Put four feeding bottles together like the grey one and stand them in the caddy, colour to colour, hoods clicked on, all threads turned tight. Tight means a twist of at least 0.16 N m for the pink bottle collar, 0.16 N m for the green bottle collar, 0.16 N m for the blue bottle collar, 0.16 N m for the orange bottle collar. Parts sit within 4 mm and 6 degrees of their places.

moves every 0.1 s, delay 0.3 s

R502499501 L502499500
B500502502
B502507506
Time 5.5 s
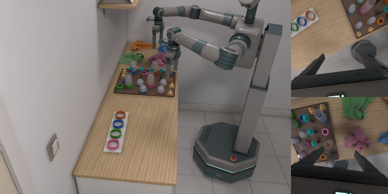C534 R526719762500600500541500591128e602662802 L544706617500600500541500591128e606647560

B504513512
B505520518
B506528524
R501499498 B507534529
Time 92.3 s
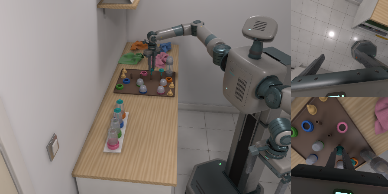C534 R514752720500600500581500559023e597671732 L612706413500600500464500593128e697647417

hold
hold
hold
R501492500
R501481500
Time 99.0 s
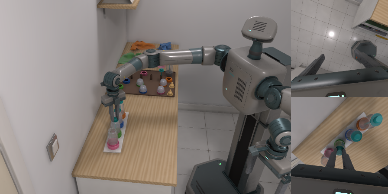C534 R460744553500600500581500559022e512678621 L612706413500600500464500593128e697647417

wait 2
R500500501
R501502501
R501503501
R501503501
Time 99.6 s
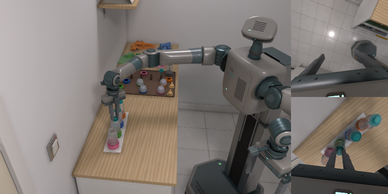C534 R460743553500600500581500559022e512678621 L612706413500600500464500593128e697647417

hold
hold
hold
R501493502
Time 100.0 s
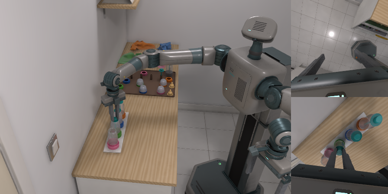C534 R460744553500600500581500559022e512678621 L612706413500600500464500593128e697647417

R501485502
R501475502
R501468501
R501464501
R501462501
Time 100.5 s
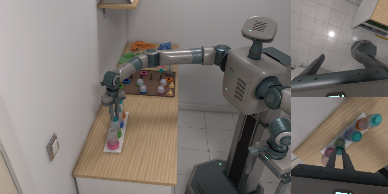C534 R460742553500600500581500559022e512678621 L612706413500600500464500593128e697647417

R501462502
R501463502
R501468502
R501475501
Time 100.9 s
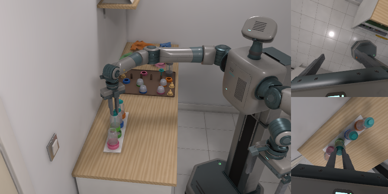C534 R460731553500600500581500559022e512672620 L612706413500600500464500593128e697647417

R501485501
R501492501
hold
hold
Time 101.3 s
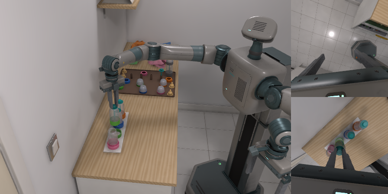C534 R460720554500600500581500559022e513666619 L612706413500600500464500593128e697647417

hold
R502509501
R502521501
R502540501
R501553501
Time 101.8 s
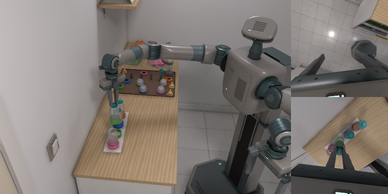C534 R460718553500600500581500559022e513664619 L612706413500600500464500593128e697647417

R502556501
R501547501
R501532501
R501519501
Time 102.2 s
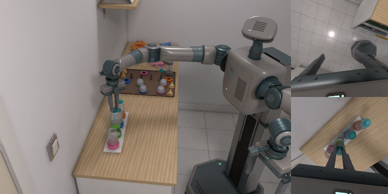C534 R460729553500600500581500559022e512671620 L612706413500600500464500593128e697647417

hold
hold
hold
hold
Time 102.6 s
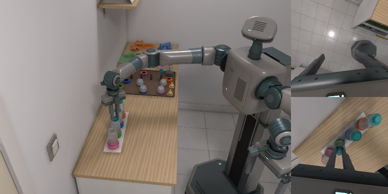C534 R460743553500600500581500559022e512678621 L612706413500600500464500593128e697647417

R501498502
R501496501
R501495501
R501494501
hold
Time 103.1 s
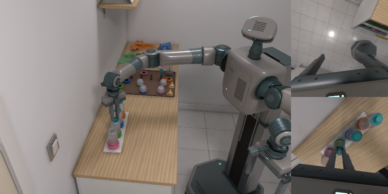C534 R460744553500600500581500559022e512679621 L612706413500600500464500593128e697647417

hold
hold
hold
R501500502
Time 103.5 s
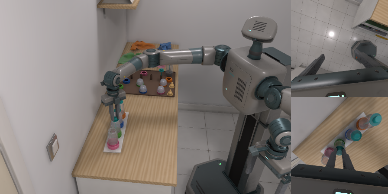C534 R460743553500600500581500559022e512678621 L612706413500600500464500593128e697647417

R501502502
R501503501
R501503501
R501502501
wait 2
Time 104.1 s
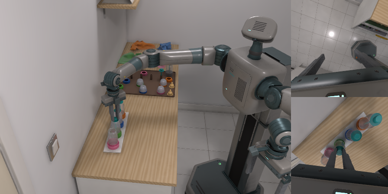C534 R460743553500600500581500559022e512678621 L612706413500600500464500593128e697647417

hold
R501492502
R501485502
R501474501
R501468501
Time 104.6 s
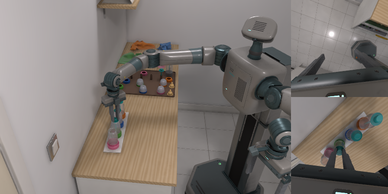C534 R460744553500600500581500559022e512679621 L612706413500600500464500593128e697647417

R501464501
R501463501
R501463501
R501463501
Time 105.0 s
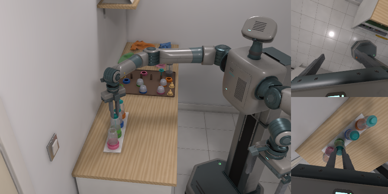C534 R460736553500600500581500559022e512675621 L612706413500600500464500593128e697647417

R501468502
R501474502
R501484502
hold
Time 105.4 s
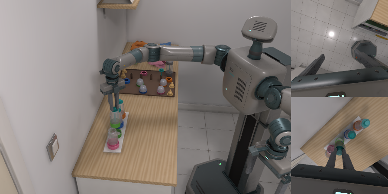C534 R460723553500600500581500559022e512668620 L612706413500600500464500593128e697647417

hold
hold
R501509501
R501521501
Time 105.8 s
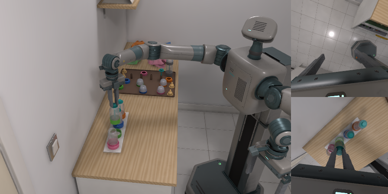C534 R460718553500600500581500559022e513665619 L612706413500600500464500593128e697647417

R501540502
R501553502
R501556502499500500500
R501547501
R501532501
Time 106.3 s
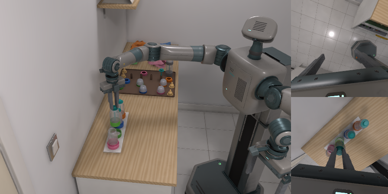C534 R460724553500600500581500559022e512668620 L612706413500600500464500593128e697647417

R502519501
hold
hold
hold
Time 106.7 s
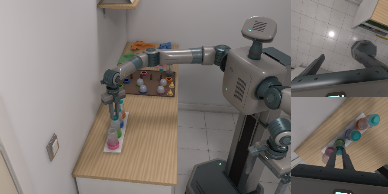C534 R460742553500600500581500559022e512677621 L612706413500600500464500593128e697647417

R501498502
R501496502
R501495502
R501494501
hold
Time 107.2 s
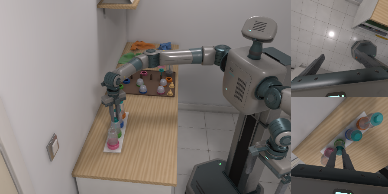C534 R460744553500600500581500559022e512679621 L612706413500600500464500593128e697647417

hold
hold
hold
R501500501
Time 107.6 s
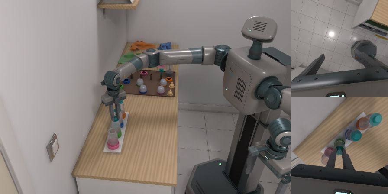C534 R460743553500600500581500559022e512678622 L612706413500600500464500593128e697647417

R501502501
R501503501
R501503502
R501502502
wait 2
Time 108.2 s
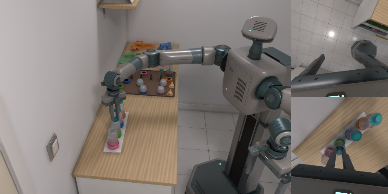C534 R460743553500600500581500559022e512678621 L612706413500600500464500593128e697647417

R501493501
R501485501
R501474501
R501467501
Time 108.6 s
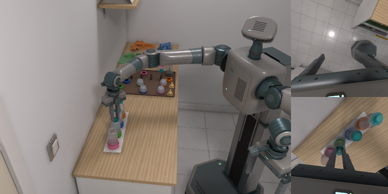C534 R460744553500600500581500559022e512679622 L612706413500600500464500593128e697647417

R501464502
R501463502
R501463502
R501463501
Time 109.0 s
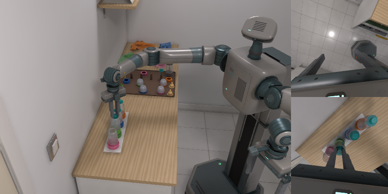C534 R460736553500600500581500559022e512675621 L612706413500600500464500593128e697647417

R501468501
R501474501
R501484502
hold
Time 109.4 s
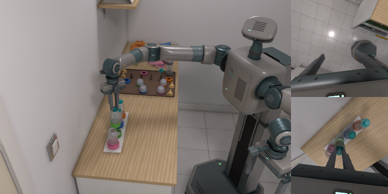C534 R460723553500600499581500559022e512668621 L612706413500600500464500593128e697647417

hold
hold
R500507501
R500515501
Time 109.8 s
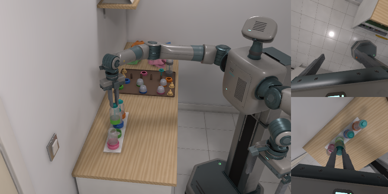C534 R460718553500600500581500559022e513665620 L612706413500600500464500593128e697647417

R500528502
R500537502
R501543502
R501543501
R501538501
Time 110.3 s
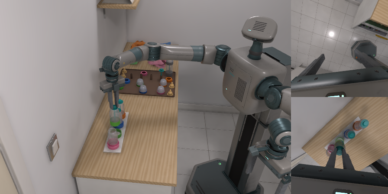C534 R460723553500600500581500559022e513667620 L612706413500600500464500593128e697647417

R501531502
R501521502
R501514502
R501508501
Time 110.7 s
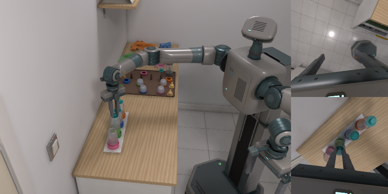C534 R460738553500600500581500559022e512675621 L612706413500600500464500593128e697647417

R500505501
R501504501
R501506501
hold
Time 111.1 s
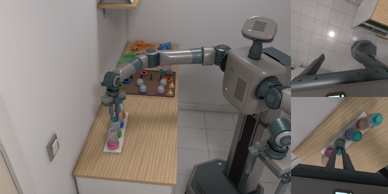C534 R460744553500600500581500559022e512679621 L612706413500600500464500593128e697647417

hold
R501503502
R501500502500500499517
R501499502
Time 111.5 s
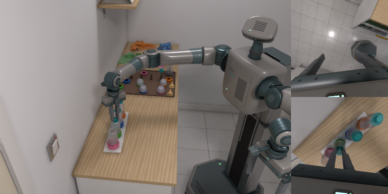C534 R460744553499600500581501559022e512679621 L612706413500600500464500593128e697647417

hold
hold
hold
hold
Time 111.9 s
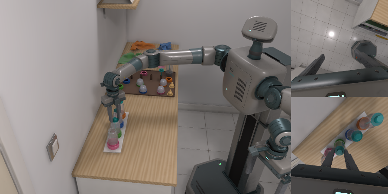C534 R460744553500600500581500559040e512679621 L612706413500600500464500593128e697647417

hold
R501490502
R503482506
R511477524
R521479545
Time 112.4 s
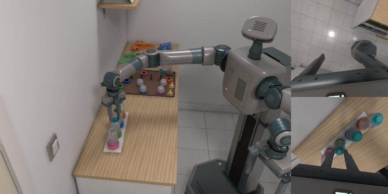C534 R460744553500600500581500559039e512679621 L612706413500600500464500593128e697647417

R529485563500500500500
R532491571
R534496574
R535499574
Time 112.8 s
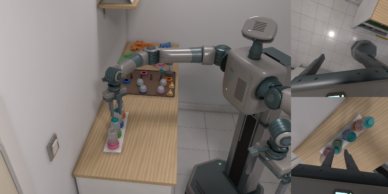C534 R463738559500600500581500559039e512676630 L612707413500600500464500593128e697647417

R536500574
R536501575
R535502575
R535502575
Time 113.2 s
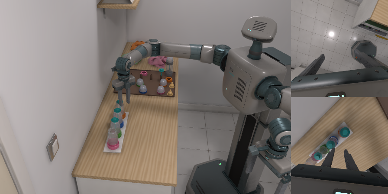C534 R473736584499600499581501559039e517676658 L612706413500600500464500593128e697647417

R535503575
R535503575
R535503574
R535502574
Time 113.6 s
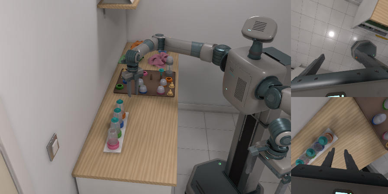C534 R485736609499600499581501559039e528677683 L612706413500600500464500593128e697647417

R535502573
R535502573
R534502573
R534501573
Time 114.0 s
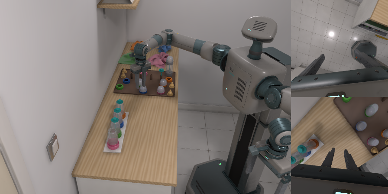C534 R496737634499600499581501559039e545677704 L612706413500600500464500593128e697647417

R535502573
R535502573
R535502573e567492525
R535503573e566494520
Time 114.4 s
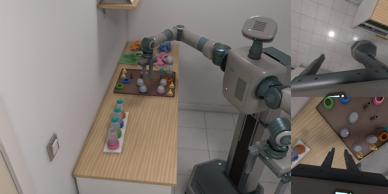C534 R508738660500600499581501559039e567675721 L612706413500600500464500593128e697647417

R534504573e565496516
R534506572e560495511
R533509570e557495508
R531512565e550496505
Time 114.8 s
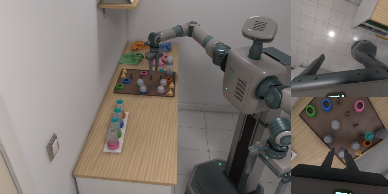C534 R519739685500600499581500559039e591672730 L612706413500600500464500593128e697647417

R525514551
R516514534
R509510517
hold
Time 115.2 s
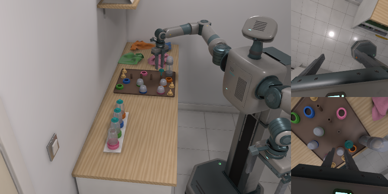C534 R530742709500600499581501559039e611671734 L612706413500600500464500593128e697647417

hold
hold
hold
hold
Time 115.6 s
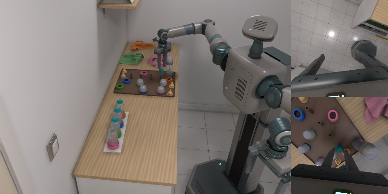C534 R534746718500600499581500559039e617670734 L612706413500600500464500593128e696647417

hold
hold
R501499499
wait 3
R500506500
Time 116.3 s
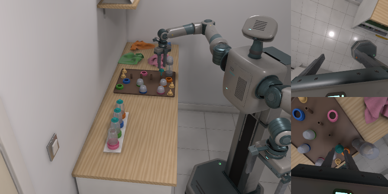C534 R534746718500600500581500559039e617670734 L612706413500600500464500593128e696647417

R500512501
R500516501
R501516501
R501510500
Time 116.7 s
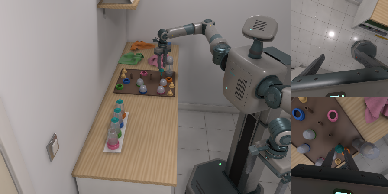C534 R534747718500600500581500559039e617670734 L612706413500600500464500593128e696647417

R502505500
hold
R501501500500500500480
hold
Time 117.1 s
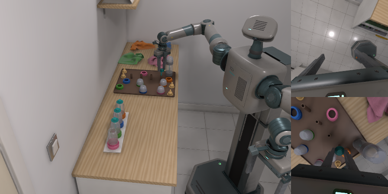C534 R534752718500600500581500559039e616670734 L612706413500600500464500593128e697647417

R501500500
hold
hold
R501500500500500501496
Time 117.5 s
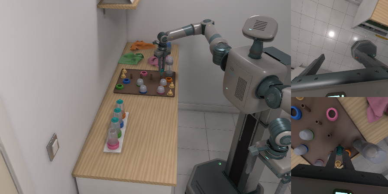C534 R534752718500600500581500559023e616670734 L612706413500600500464500593128e696647417

hold
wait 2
R500492500
R500480500e503502500
R501460500e505501500
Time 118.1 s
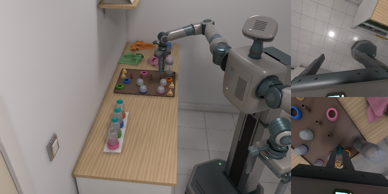C534 R534752718500600500581500559023e616670734 L612706413500600500464500593128e696647417

R500445496e502499500
R493444479e486498499
R484453458e469499498
R476468441e455502497
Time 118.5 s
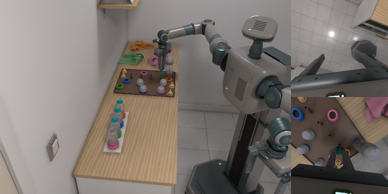C534 R534747718500600500581500559023e617670734 L612706413500600500464500593128e696647417

R472479432e445504494
R470486429
R471489428
R472491428
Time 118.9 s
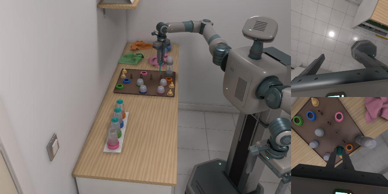C534 R530730706499600500581500559022e610670733 L612706413500600500464500593128e696647417

R472491427499500500500
R472491427
R471491427
R471491428
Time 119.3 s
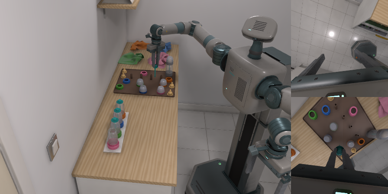C534 R519726682500600501581500559022e588671729 L612706413500600500464500593128e696647417

R471491428e433503457 Le499499500
R471491428e436500453
R471491428
R471491428
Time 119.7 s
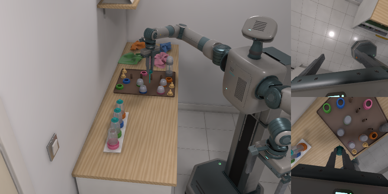C534 R509723657500600500581500559022e564674719 L612706413500600500464500593128e697647417

R472491428
R471491428
R471491428e456487438 Le499499500
R471491429e461484437
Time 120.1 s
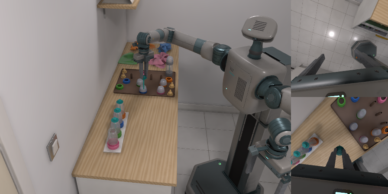C534 R499720632501600500581499559022e542674701 L612706413500600500464500593128e697647417

R471490429e465484434
R472491429e469483431
R471492429e474480430
R471491429e478481427
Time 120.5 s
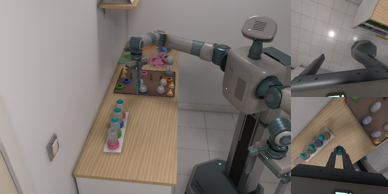C534 R489717606501600500581499559022e526671679 L612706413500600500464500593128e697647417

R470490429e482484423
R471491429e487488421
R470491429
R470493429
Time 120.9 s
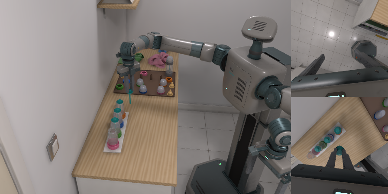C534 R479714581501600500581499559022e516664655 L612706413500600500464500593128e697647417

R471496431
R474502438
R476507446
R481512458
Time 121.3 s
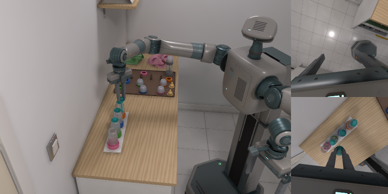C534 R469712556501600500581499559022e513660627 L612706413500600500464500593128e697647417

R487517472
R492518485
hold
R499505501
